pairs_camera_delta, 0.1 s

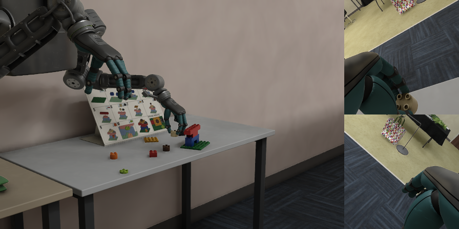R -152 -55 1115, 0 98 20, 86 10 -51, 96, tips 15 -12 123, 21 106 124, 4 106 125, -13 107 122. L 10 69 1978, 0 98 20, -88 -9 46, 24, tips 15 -26 124, 24 -65 125, 6 -64 125, -10 -40 59. Base. Camera 1308, 0 -98 -20

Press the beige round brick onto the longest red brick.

R: position x=+0 y=+0 z=+0 | L: position x=+23 y=-21 z=+34 rotation rx=+0.5 ry=-8.8 rz=-1.9 grip=-15 thumb thumb_x=+2 thumb_y=-20 thumb_z=-6 index index_x=-1 index_y=+10 index_z=-3 middle middle_x=+0 middle_y=+10 middle_z=-4 ring ring_x=+0 ring_y=-1 ring_z=-2 | base forward=+0 left=+0 turn_left=+0.0
